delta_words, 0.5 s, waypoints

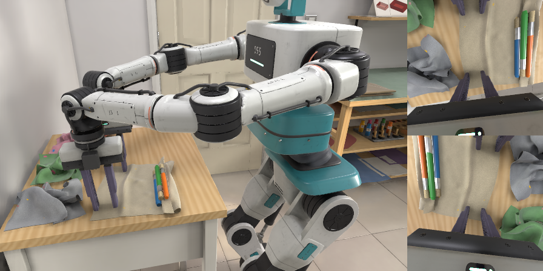R -257 455 769, 7 100 1, -99 7 -14, 34. L -240 455 599, 6 100 2, 98 -6 20, 34. Base. Camera 1270, 0 41 91, 100 0 0

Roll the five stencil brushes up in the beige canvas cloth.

R left 2 down 2 tipaway 0 open 5 L left 4 down 2 near 2 tipright 1 open 6 B500500500
